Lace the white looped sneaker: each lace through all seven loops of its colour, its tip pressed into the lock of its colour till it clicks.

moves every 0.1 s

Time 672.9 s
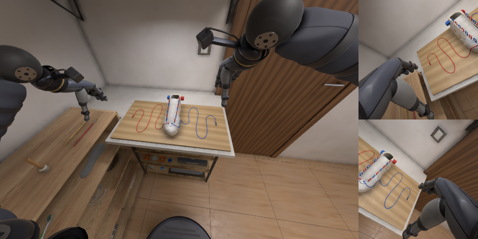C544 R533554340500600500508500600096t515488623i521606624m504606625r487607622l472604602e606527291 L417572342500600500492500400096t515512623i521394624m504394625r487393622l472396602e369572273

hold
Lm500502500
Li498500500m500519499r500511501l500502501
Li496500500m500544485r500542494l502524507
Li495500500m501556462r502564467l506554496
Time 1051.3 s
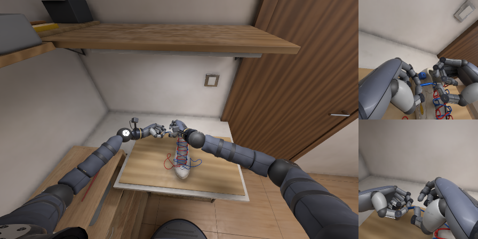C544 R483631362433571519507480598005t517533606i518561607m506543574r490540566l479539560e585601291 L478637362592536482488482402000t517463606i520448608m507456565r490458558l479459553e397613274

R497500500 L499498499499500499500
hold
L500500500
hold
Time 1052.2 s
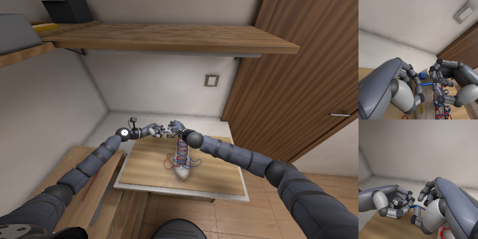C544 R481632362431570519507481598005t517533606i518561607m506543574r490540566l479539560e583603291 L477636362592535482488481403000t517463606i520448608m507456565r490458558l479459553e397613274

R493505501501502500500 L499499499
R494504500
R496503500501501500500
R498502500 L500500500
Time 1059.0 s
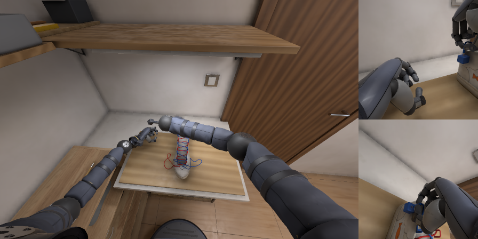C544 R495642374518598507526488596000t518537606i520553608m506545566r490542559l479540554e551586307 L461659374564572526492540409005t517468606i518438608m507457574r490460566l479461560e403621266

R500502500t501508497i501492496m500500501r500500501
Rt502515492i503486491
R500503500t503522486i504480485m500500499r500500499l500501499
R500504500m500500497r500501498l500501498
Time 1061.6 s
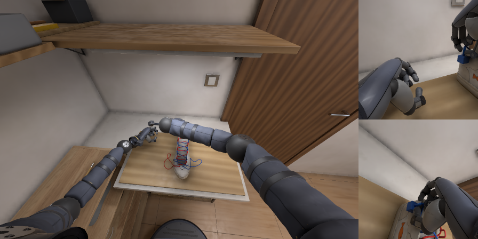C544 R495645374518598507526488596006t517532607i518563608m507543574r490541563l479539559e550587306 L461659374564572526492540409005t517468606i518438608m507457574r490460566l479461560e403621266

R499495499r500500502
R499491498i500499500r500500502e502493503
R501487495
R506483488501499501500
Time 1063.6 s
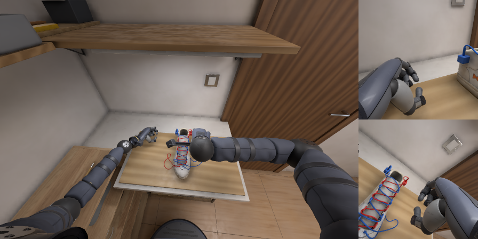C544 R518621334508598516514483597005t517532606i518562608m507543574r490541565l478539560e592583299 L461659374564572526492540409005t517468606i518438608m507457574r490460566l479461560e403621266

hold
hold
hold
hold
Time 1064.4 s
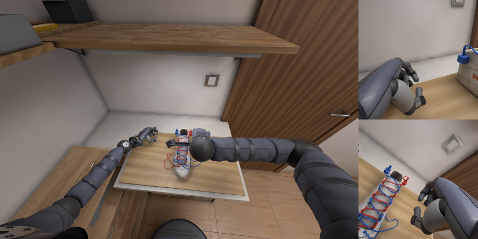C544 R518621334508598516514483597005t517532606i518562608m507543574r490541565l478539560e592583299 L461659374564572526492540409005t517468606i518438608m507457574r490460566l479461560e403621266

done
